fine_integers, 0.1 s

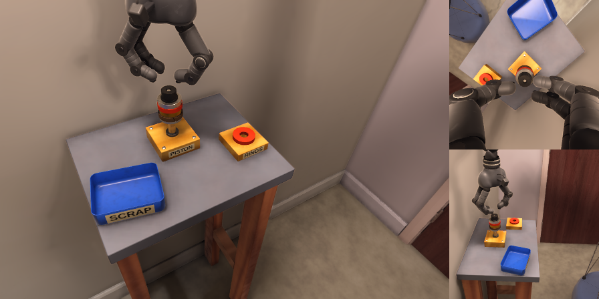R 835 -17 165, 0 0 -100, 90 43 0, 28, tips 0 -26 157, 15 24 159, -15 24 159. Camera 428 280 476, 47 -54 -70, -72 -69 5
83480,-1717,16501,16759,26567,-88,2751,0,-2565,15746,1517,2436,15940,-1517,2436,15940

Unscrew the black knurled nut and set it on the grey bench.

83502,-1715,15560,21437,22994,-87,3045,0,-2726,15902,1517,2581,16043,-1517,2581,16042
